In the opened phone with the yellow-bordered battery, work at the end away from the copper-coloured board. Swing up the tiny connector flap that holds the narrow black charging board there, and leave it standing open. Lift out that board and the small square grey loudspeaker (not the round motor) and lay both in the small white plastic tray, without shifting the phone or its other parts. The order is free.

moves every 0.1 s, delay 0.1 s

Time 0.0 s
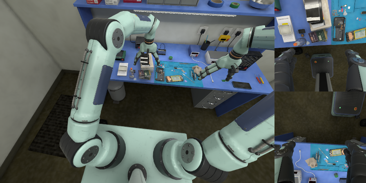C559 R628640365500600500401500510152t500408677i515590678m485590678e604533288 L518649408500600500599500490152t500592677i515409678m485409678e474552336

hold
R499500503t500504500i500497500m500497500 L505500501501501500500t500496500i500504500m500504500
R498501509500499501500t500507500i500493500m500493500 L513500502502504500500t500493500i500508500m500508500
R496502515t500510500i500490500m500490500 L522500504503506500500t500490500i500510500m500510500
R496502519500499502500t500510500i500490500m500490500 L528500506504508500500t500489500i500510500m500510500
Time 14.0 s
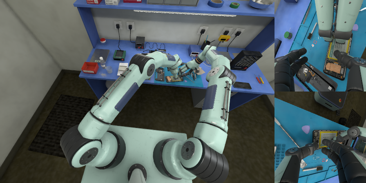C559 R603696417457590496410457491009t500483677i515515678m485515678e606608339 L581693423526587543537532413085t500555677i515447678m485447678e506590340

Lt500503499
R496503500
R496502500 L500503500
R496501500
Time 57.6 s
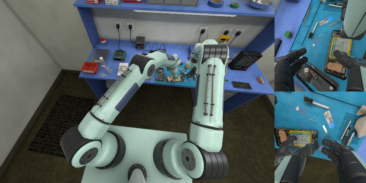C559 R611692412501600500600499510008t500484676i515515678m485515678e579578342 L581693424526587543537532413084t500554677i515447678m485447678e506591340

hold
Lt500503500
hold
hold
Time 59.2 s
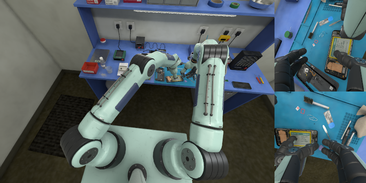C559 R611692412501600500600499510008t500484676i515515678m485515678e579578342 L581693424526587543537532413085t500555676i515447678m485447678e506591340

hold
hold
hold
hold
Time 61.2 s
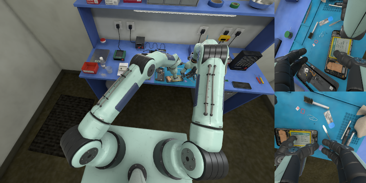C559 R611692412501600500600499510008t500484676i515515678m485515678e579578342 L581693424526587543537532413084t500554677i515447678m485447678e506591340

hold
hold
hold
hold
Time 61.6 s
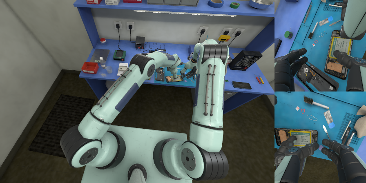C559 R611692412501600500600499510008t500484676i515515678m485515678e579578342 L581693424526587543537532413084t500554677i515447678m485447678e506591340

hold
hold
Lt500503499
hold
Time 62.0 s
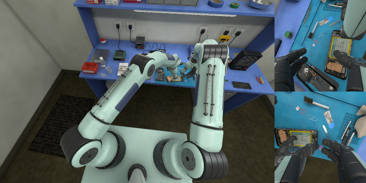C559 R611692412501600500600499510008t500484676i515515678m485515678e579578342 L581693424526587543537532413084t500554677i515447678m485447678e506591340

hold
hold
Lt500502501
hold
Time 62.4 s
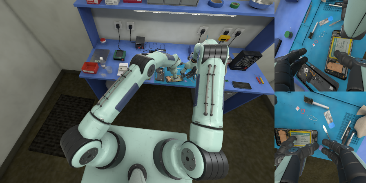C559 R611692412501600500600499510008t500484676i515515678m485515678e579578342 L581693424526587543537532413085t500555676i515447678m485447678e506591340

hold
R498504501
R496508502500499499500
R495510503
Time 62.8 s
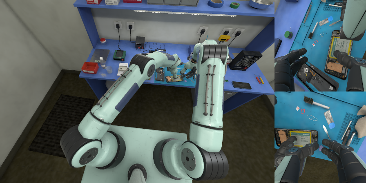C559 R610693412501600500600499510008t500484676i515515678m485515678e578578342 L581693424526587543537532413085t500554676i515447678m485447678e506591340

R496509503
R498507502
R500506500
R501504500
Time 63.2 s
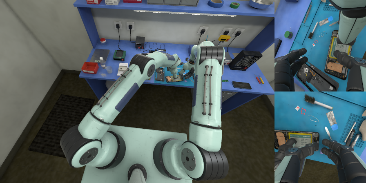C559 R609696413501600500599499511008t500484676i515515678m485515678e577581343 L581693424526587543537532413085t500554676i515447678m485447678e506591340

R502502500
R503500500
R503500500
hold
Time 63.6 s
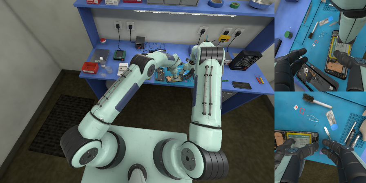C559 R610697413501600500599499511008t500484676i515515678m485515678e578582343 L581693424526587543537532413085t500554676i515447678m485447678e506591340

R501499500
Lt500502501
R501499501
R501499501
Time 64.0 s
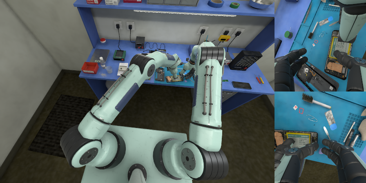C559 R610697413501600500599499511008t500484676i515515678m485515678e578581343 L581693424526587543537532413085t500554677i515447678m485447678e506591340

R502499500
R502499500 Lt500502500
R502500500
R502500501
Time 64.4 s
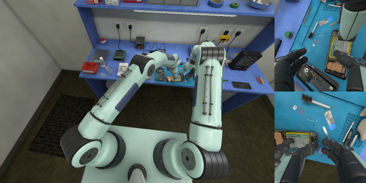C559 R611696413501600500599499511008t500484676i515515678m485515678e579582343 L581693424526587543537532413084t500554677i515447678m485447678e506591340

hold
R501499500
hold
R500497500
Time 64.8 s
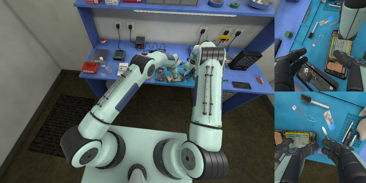C559 R612696413501600500599499511008t500484676i515515678m485515678e579582343 L581693424526587543537532413084t500554677i515447678m485447678e506591340

R500497500
R500495499500500501500
R500494498500500502500
R500493497
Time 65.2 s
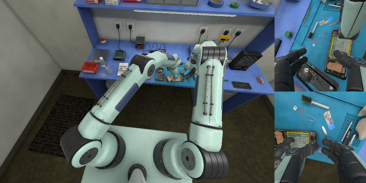C559 R612694413501600500599499511008t500484676i515515678m485515678e579581343 L581693424526587543537532413084t500554677i515447678m485447678e506591340

R499493495 Lt500503499
hold
R499498499
hold
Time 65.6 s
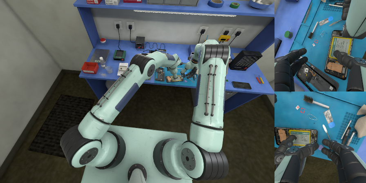C559 R611692411500600500599500511008t500484676i515515678m485515678e580578342 L581693424526587543537532413085t500554676i515447678m485447678e506591340

hold
L499504499t500502501
hold
hold
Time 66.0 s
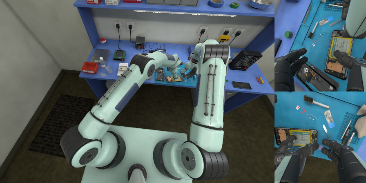C559 R611692411500600500599500511008t500484676i515515678m485515678e579578342 L581693424526587543537532413084t500554676i515447678m485447678e506590340

hold
hold
L500504500
hold
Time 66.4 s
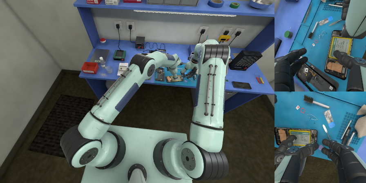C559 R611692411500600500599500511008t500484676i515515678m485515678e579578342 L581693424526587542537532413084t500554676i515447678m485447678e506590340

hold
hold
hold
hold
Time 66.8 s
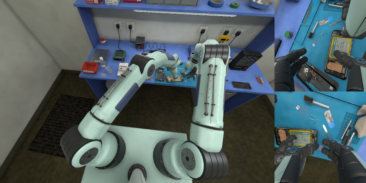C559 R611692411500600500599500511008t500484676i515515678m485515678e579578342 L581693424526587542537532413084t500554676i515447678m485447678e506591340

hold
hold
hold
Lt500503501
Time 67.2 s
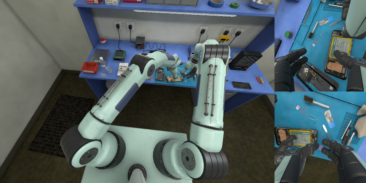C559 R611692411500600500599500511008t500484676i515515678m485515678e579578342 L581693424526587543537532413084t500554676i515447678m485447678e506591340

hold
hold
hold
hold
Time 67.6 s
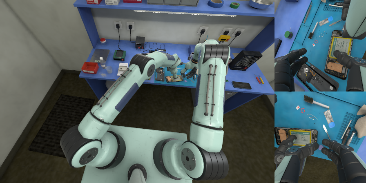C559 R611692411500600500599500511008t500484676i515515678m485515678e579578342 L581693424526587542537532413085t500554677i515447678m485447678e506591340

Lt500502500
hold
hold
hold
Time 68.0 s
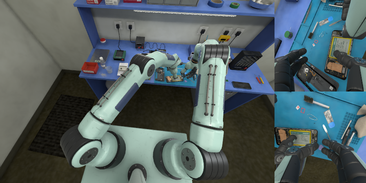C559 R611692411500600500599500511008t500484676i515515678m485515678e579578342 L581693424526587542537532413084t500554677i515447678m485447678e506591340

hold
hold
hold
hold
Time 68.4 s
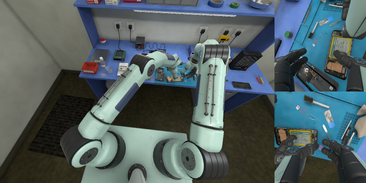C559 R611692411500600500599500511008t500484676i515515678m485515678e579578342 L581693424526587542537532413084t500554677i515447678m485447678e506591340

Lt500503500
hold
hold
hold
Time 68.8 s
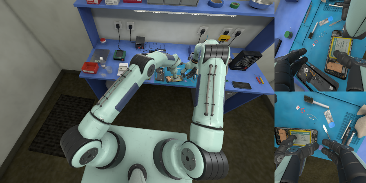C559 R611692411500600500599500511008t500484676i515515678m485515678e579578342 L581693424526587543537532413084t500554677i515447678m485447678e506591340

hold
hold
hold
hold
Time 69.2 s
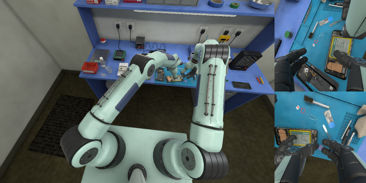C559 R611692411500600500599500511008t500484676i515515678m485515678e579578342 L581693424526587543537532413085t500554677i515447678m485447678e506591340

hold
hold
hold
hold
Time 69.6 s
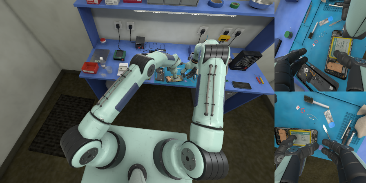C559 R611692411500600500599500511008t500484676i515515678m485515678e579578342 L581693424526587543537532413085t500554677i515447678m485447678e506591340

R500501500
R498505503500500501500
R496509507
R497511508499500502500
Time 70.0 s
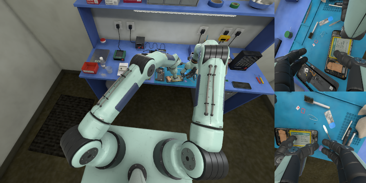C559 R611693412499600500599501511008t500484676i515515678m485515678e580578342 L581693424526587543537532413085t500554677i515447678m485447678e506591340

R498511506499500502500
R499508503
R499506501 Lt500502500
R500504500 L499503500
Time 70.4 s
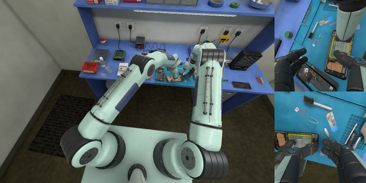C559 R610697414497600499599503511008t500484676i515515678m485515678e581584344 L581693424526587542537532413085t500554677i515447678m485447678e506591340

R501504500
R502502501 L500504499
R503501500 L500504499
R504501500
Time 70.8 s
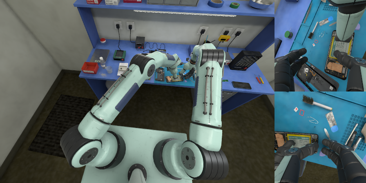C559 R610698414497600499599503511008t500484676i515515678m485515678e581585344 L581693424526587543537532413085t500554676i515447678m485447678e506591340

R505501500
hold
Rt500501500
R502502500500500500500t500502500
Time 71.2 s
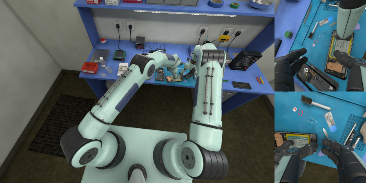C559 R611698414497600499599503511011t500481677i515515678m485515678e582585344 L581693424526587543537532413085t500554676i515447678m485447678e506591340

Rt500503500
hold
R501502500t500504499 L499505500
Rt500504499
Rt500505498 L499504500
R502501500500500501500
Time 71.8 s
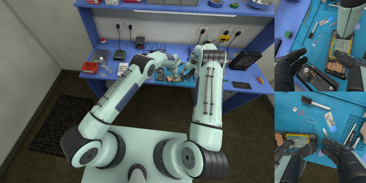C559 R611698414496600499599504511010t500482678i515515678m485515678e582586344 L581693424526587543537532413085t500554676i515447678m485447678e506591340

R503500500500500502500
R503500500500500503500t500505498
R503499501500500504500
R503499501499500505500t500506498 L499505499
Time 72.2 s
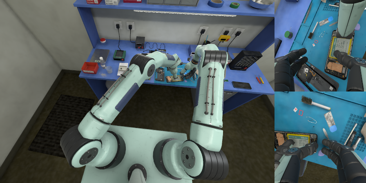C559 R611698414492600499599508511010t500482677i515515678m485515678e584586343 L581693424526587543537532413085t500555676i515447678m485447678e506591340

R503499500499500505500
R503501500500500504500 L499504499t500501501
R503501500500500503500 L499504500
Rt500498500
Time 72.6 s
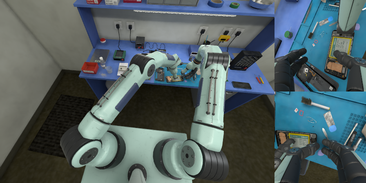C559 R612698414486599498598514511005t500487675i515515678m485515678e588589343 L581693424526587543537532413084t500554677i515447678m485447678e506590340

Rt500496501
Lt500502500
hold
hold
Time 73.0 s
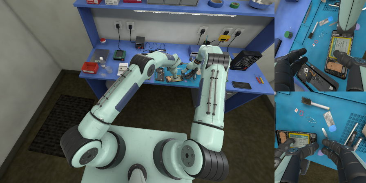C559 R612697414485599498598515511008t500484676i515515678m485515678e589590343 L581693424526587542537532413084t500554677i515447678m485447678e506591340

hold
hold
hold
Lt500503500
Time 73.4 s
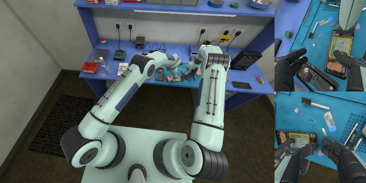C559 R612697414485599498598515511008t500484676i515515678m485515678e589590343 L581693424526587543537532413084t500554677i515447678m485447678e506591340

hold
hold
R499498500500500498500
R498495500500500496500
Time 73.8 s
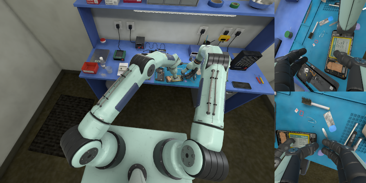C559 R612697414486599498598514511008t500484676i515515678m485515678e588589343 L580693424526587543537532413084t500554677i515447678m485447678e506591340

R497491498500500495500
R497491495501500493500 Lt500503500
R497491493501500492500
R496491493501500492500
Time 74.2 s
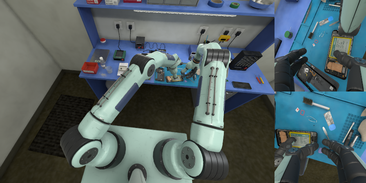C559 R612694413494600499599506511008t500484676i515515678m485515678e584584342 L581693424526587542537532413084t500554677i515447678m485447678e506591340

R497494496500500494500
R499498498
hold
hold
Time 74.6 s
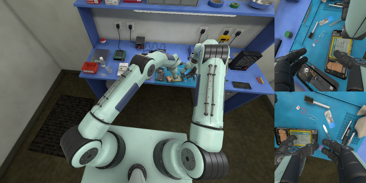C559 R611692411500600500599500511008t500484676i515515678m485515678e579578342 L581693424526587543537532413085t500555676i515447678m485447678e506591340

hold
hold
hold
hold
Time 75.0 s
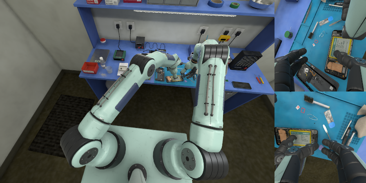C559 R611692411500600500599500511008t500484676i515515678m485515678e579578342 L581693424526587543537532413085t500555676i515447678m485447678e506591340

hold
hold
hold
hold
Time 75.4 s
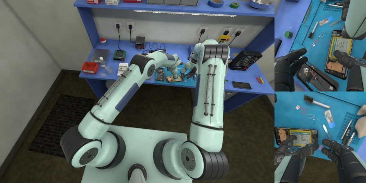C559 R611692411500600500599500511008t500484676i515515678m485515678e579578342 L581693424526587543537532413085t500555676i515447678m485447678e506591340

Lt500502500
hold
hold
L500501499
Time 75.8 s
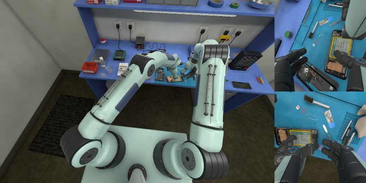C559 R611692411500600500599500511008t500484676i515515678m485515678e579578342 L581693424526587543537532413085t500555676i515447678m485447678e506591340

L499496499t500502501
L497486499
L494475499t500500501
R498499501 L490467498t500498500
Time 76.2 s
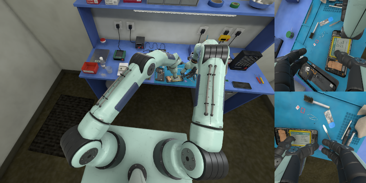C559 R611692411500600500599500511008t500484676i515515678m485515678e579578342 L579688423526586543537532413087t500556677i515447678m485447678e505585339

R497498503 L485465496
R496498504 L480466496499499500500
R496498504 L477470495498498501500
R496498503 L473473494
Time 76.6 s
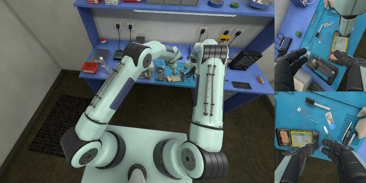C559 R610691413500600500599500511008t500484676i515515678m485515678e578578342 L571674422525587543538532413085t500555677i515447678m485447678e499571337

R496498503 L469475493498499501500
L463476493498498501500
L460479493
R500500500501500501500 L456483492498498502500
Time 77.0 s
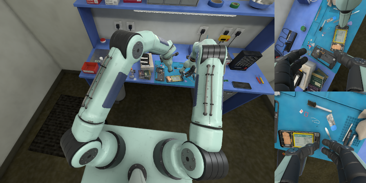C559 R608691413500600499599500511008t500484676i515515678m485515678e577579342 L557664418524588542540531413085t500555677i515447678m485447678e488557334

L454486491
R500500500 L461491492
L472495494499499501500e479488498
L485499497e489496500
